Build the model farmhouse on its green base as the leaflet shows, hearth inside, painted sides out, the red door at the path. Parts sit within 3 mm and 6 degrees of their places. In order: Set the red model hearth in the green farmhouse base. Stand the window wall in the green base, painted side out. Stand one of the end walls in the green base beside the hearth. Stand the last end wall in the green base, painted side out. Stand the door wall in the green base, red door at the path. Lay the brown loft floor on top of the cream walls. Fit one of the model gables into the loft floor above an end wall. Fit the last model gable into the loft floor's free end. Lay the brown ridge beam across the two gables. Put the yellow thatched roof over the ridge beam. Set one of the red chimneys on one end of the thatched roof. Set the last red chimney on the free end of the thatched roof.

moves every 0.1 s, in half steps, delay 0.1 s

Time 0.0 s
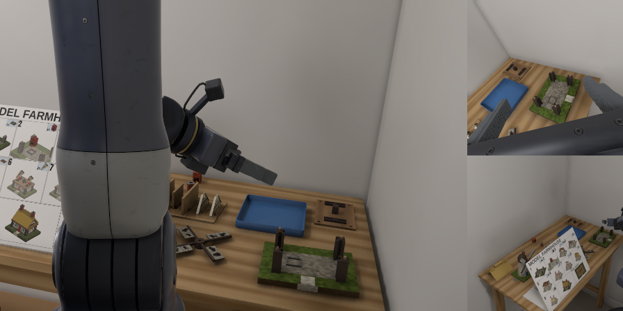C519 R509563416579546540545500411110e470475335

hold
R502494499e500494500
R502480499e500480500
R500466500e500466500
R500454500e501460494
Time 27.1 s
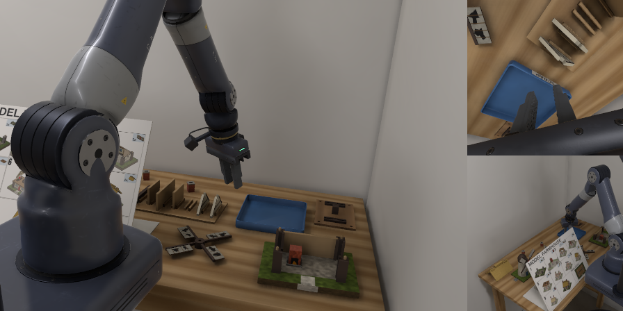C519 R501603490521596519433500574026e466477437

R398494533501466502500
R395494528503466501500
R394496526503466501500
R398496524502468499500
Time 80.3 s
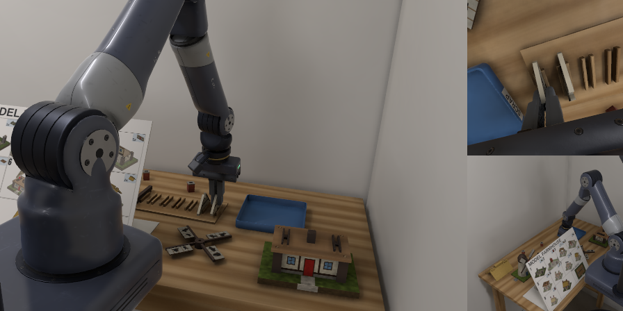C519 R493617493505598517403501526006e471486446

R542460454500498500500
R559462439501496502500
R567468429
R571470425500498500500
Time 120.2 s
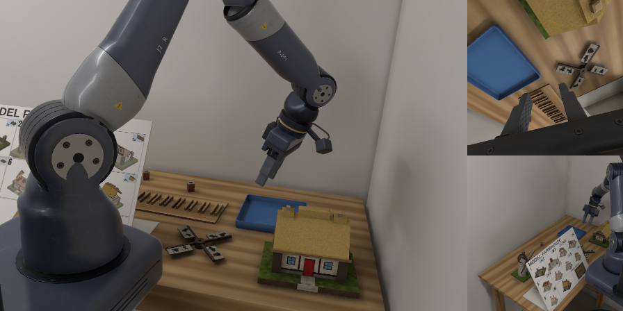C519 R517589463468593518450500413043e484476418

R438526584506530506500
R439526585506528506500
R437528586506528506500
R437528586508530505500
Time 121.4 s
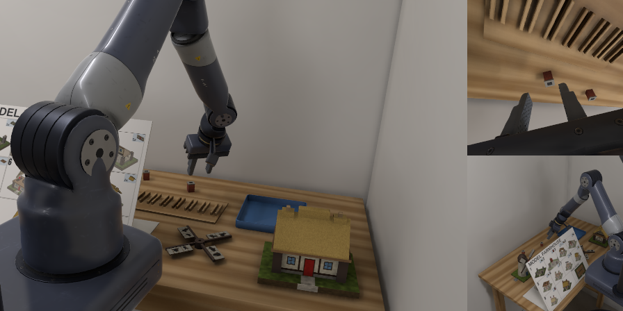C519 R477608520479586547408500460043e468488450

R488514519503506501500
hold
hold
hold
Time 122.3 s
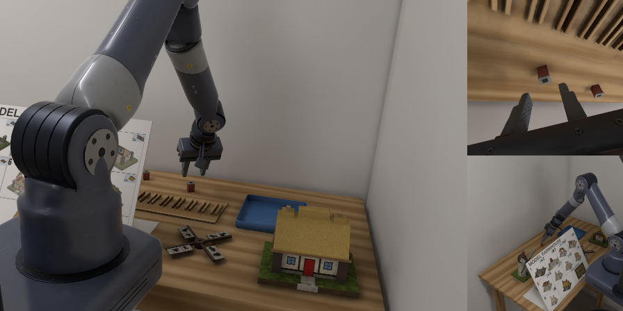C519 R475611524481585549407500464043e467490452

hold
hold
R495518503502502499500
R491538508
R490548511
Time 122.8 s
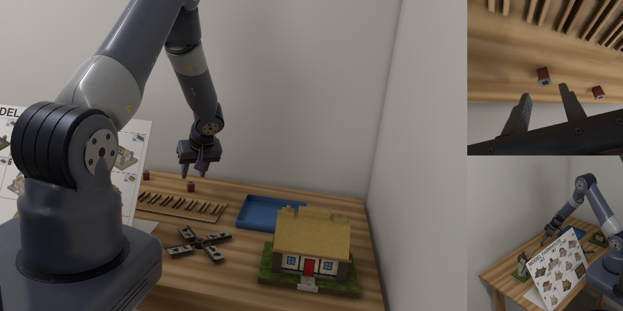C519 R474613524482585550406500465043e467491453

R495542510
R498524504
R499506498
hold
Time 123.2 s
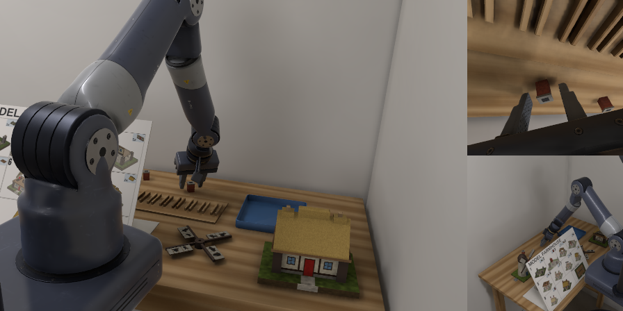C519 R473621526482585550406500465043e468498458

hold
R500498500500500500468
hold
R501498497
hold
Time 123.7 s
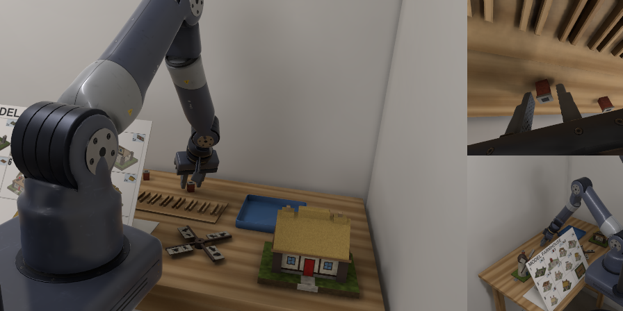C519 R473621527482585550406500465030e468498458

hold
hold
R499496498
R499486498
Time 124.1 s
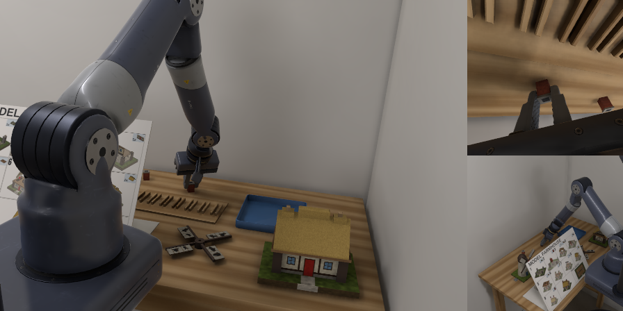C519 R473621526482585550406500465019e468498458

R504474495
R521464473500504500500
R539460449500508500500
R557462431500510500500
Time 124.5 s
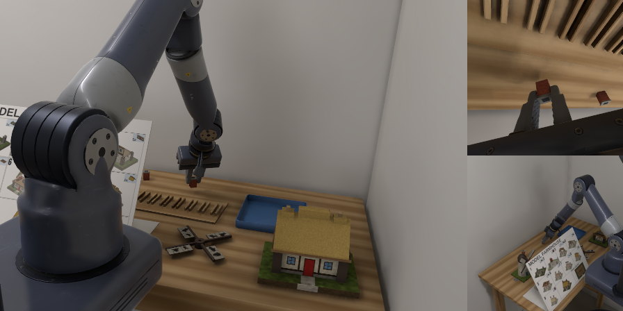C519 R477614521483585551405501468019e469491452

R563468423500512500500
R566468419500514500500
R566468419500512500500
R566470419497512499500
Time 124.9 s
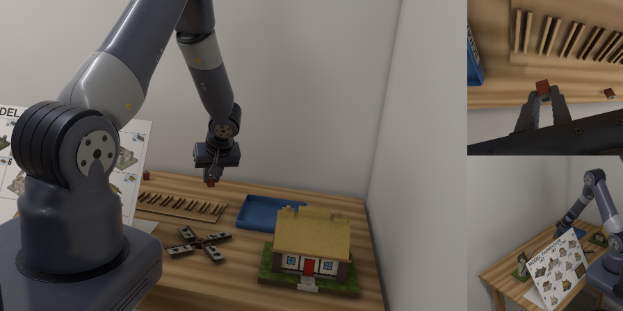C519 R489608506487584552403501476019e474485443

R566470419497512499500
R567470420500512500500
R567470420500512500500
R566470419499514498500
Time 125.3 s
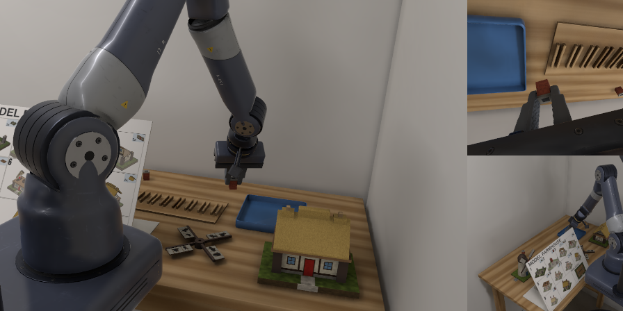C519 R504601489492585553401500485019e479478430

R565470422499514498500
R565470422500512500500
R567468420500512500500
R567468420500512500500
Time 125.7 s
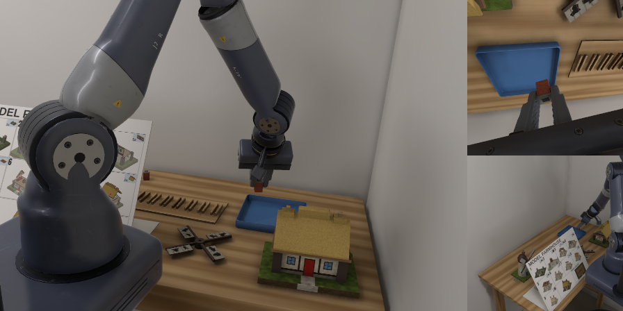C519 R519594471497585553400501494019e482474417

R565470422500512500500
R565472422499512498500
R567470420499514498500
R566470423500514500500
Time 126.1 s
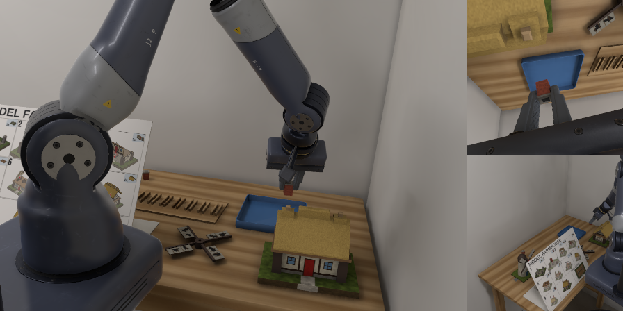C519 R533588453503585553400501504019e483471406

R566470423500512500500
R563472425499512498500
R558478430499512498500
R546490444500508500500
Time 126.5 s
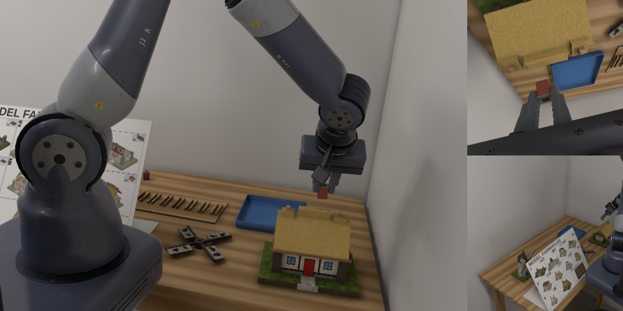C519 R549581435509585553401501514019e485471395

R533500462500506500500
R516502481
hold
hold
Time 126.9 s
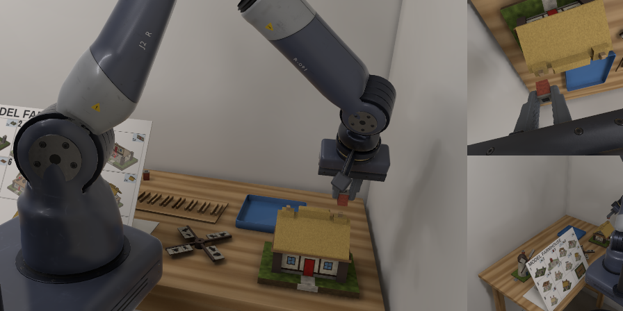C519 R553581429510585552401501517019e487472393

hold
hold
hold
R497500502
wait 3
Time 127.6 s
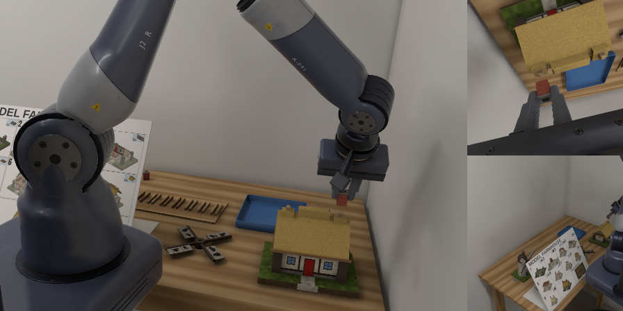C519 R553581430510585552401501517019e487472393

R500512500
R501522502
R501522502501500502500
R500516500
R499512498
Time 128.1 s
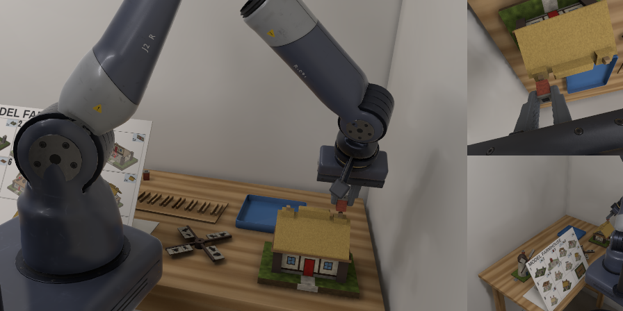C519 R553585430509584553401501517019e490474393

R497514499
hold
hold
hold
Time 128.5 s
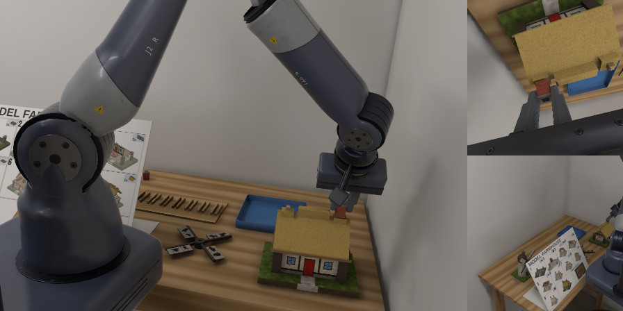C519 R553588430510584553401501517019e492475394

R500500500500500500512
hold
hold
hold
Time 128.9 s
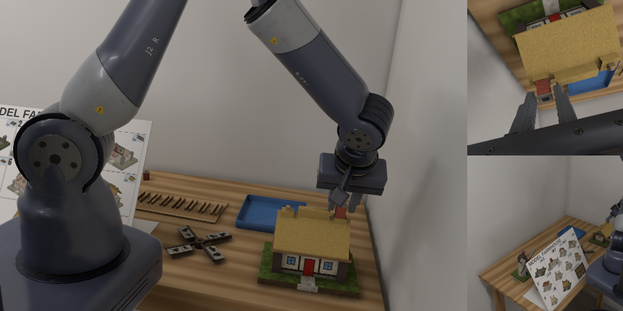C519 R553588430510585553401501517031e492475394

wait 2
R498480501
R496462505500502500500
R481458523500508500500
R465462547500514500500
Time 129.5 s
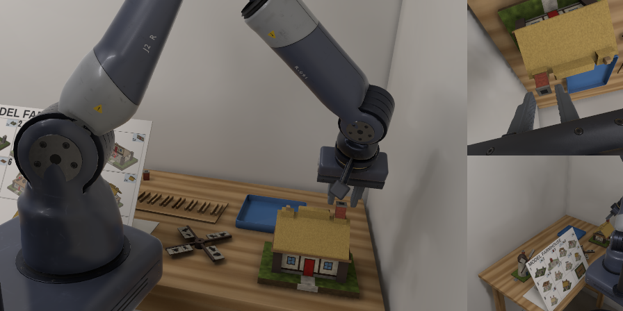C519 R553584430510584553402501518031e489473394

R451472566500518500500
R444486578500522500511
R441494584500526500500
R440496583500526500500
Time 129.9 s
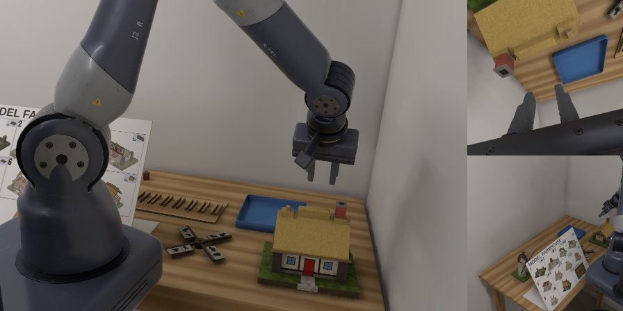C519 R542578446518585550406501533036e475466400

R436498585500524500500
R440500583500524500500
R446500577500522500500
R449500570503520501500
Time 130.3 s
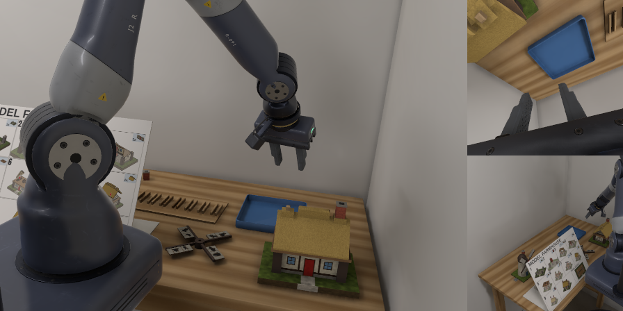C519 R531578462526585546412501548042e467465406

R452500564503520501500
R453500558501518502500
R455500557501516502500
R454502556501516502500
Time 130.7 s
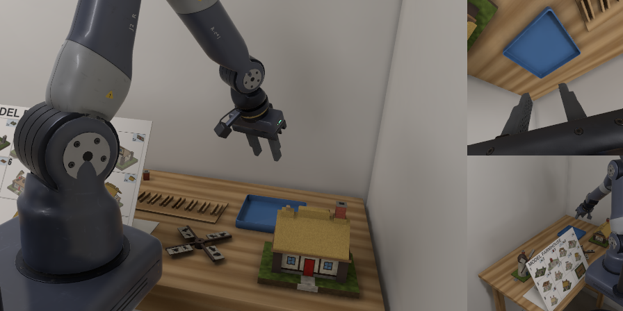C519 R520578477533585542420501560042e462465412

R453506554500516500500
R450508553500518500500
R444510559503520501500
R434514565503520501500
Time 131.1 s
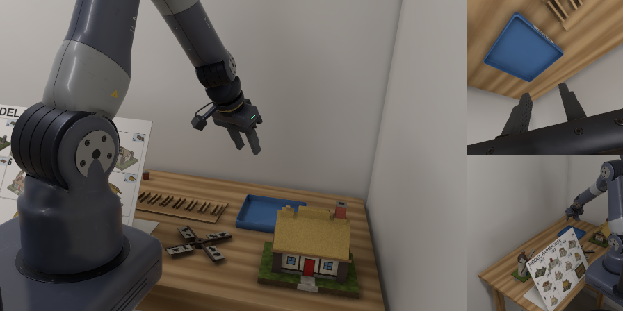C519 R508579491539584537430501571042e457467421

R427516569500520500500
R426518567500522500500
R425522566503520501500
R422526565503520501500
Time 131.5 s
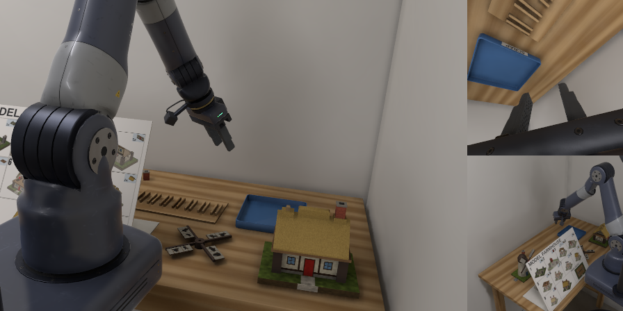C519 R495582504544584532440501580042e453470431

R421528559500518500500
R421530554500516500500
R420532553502516499500
R417534552502516499500
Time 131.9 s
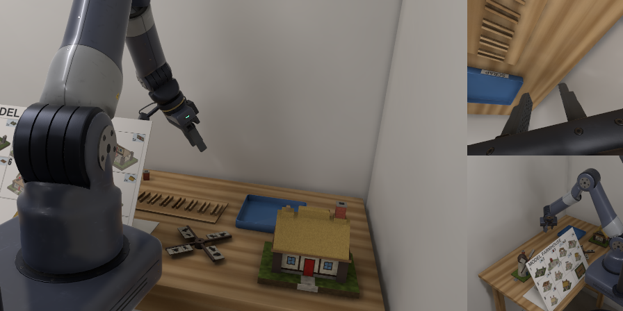C519 R477589518548584526452501588042e444478444

R415536549502514499500
R415538549502514499500
R416540546502514499500
R417538548502514499500
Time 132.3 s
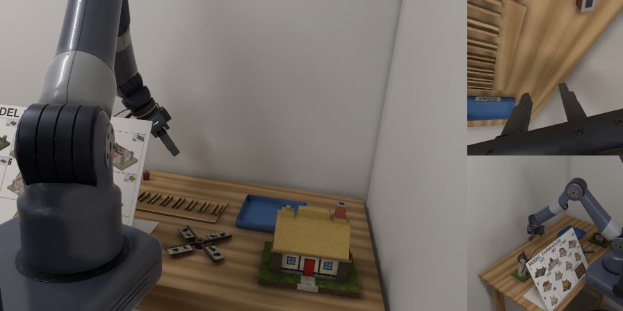C519 R458597529552583521463500593042e434489456

R420538546501514497500
R425538542501512497500
R439536534500510500500
R463532524501506502500
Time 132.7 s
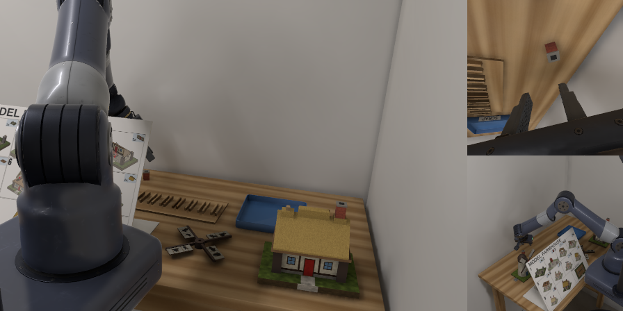C519 R440606539556582515473501596042e423505466

R484522512
R495508503
R499498498500500500500
hold
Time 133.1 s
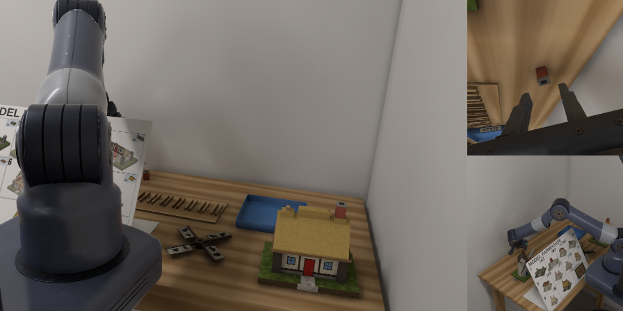C519 R435611543555582514476500597042e420512469

hold
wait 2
R503496498
R504496495
hold
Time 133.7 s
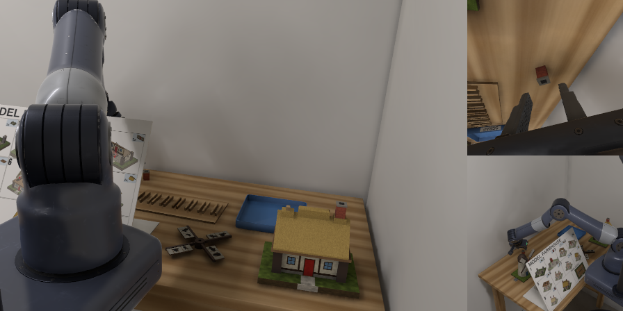C519 R435610543556582513476501597042e420512469

hold
R510518501502500499500
R515538502
R518544503
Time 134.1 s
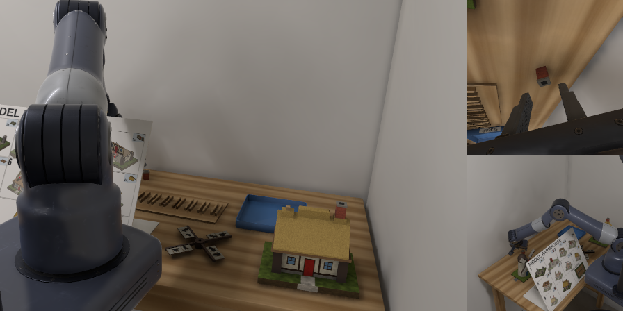C519 R437615543556582514476500597042e420514470

R515540502
R509524499
hold
hold
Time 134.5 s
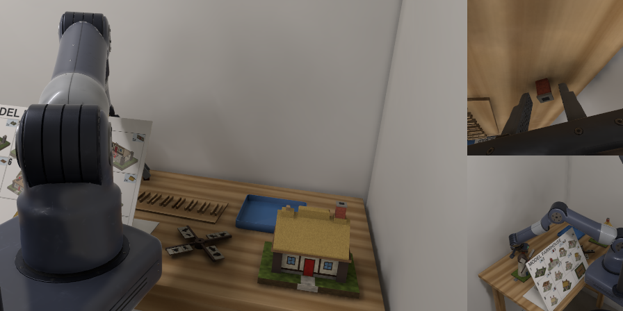C519 R439620544556582514476500597042e421518472

hold
hold
R502498499500500500468
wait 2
R501498497
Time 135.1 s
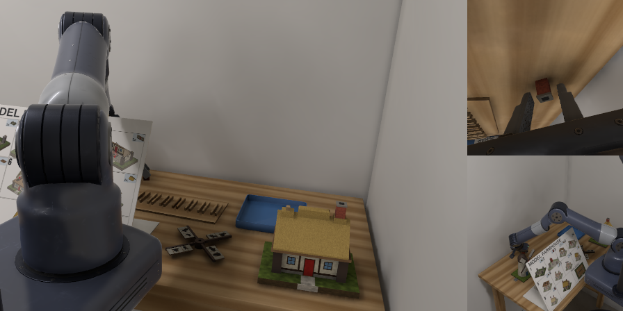C519 R439620544556582514476500597033e421518472

hold
hold
R501492497
R501480497
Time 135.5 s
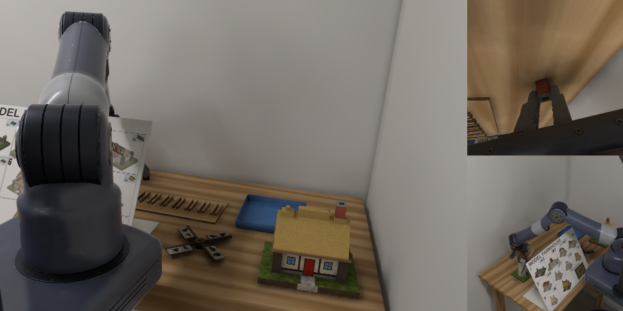C519 R439620544556582514476500597019e421518472

R511468484500502500500
R531462463500504500500
R548462441500506500500
R561464426500508500500
